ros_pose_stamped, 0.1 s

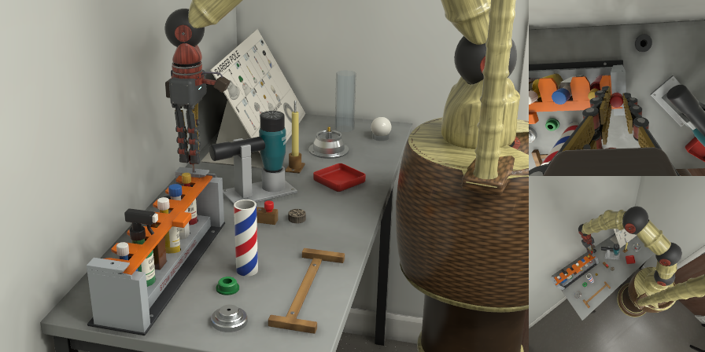R 594 302 183, 0 1 -100, 17 -98 -1, 20. Camera -294 1675 874, 42 -81 -42, -89 -45 -2
pose: {position: {x: 0.5943, y: 0.3018, z: 0.1826}, orientation: {x: -0.996, y: -0.087, z: 0.001, w: 0.004}}
gripper: {position: 0.0196}

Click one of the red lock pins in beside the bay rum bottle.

pose: {position: {x: 0.5935, y: 0.3019, z: 0.1769}, orientation: {x: -0.996, y: -0.087, z: 0.001, w: 0.003}}
gripper: {position: 0.0003}
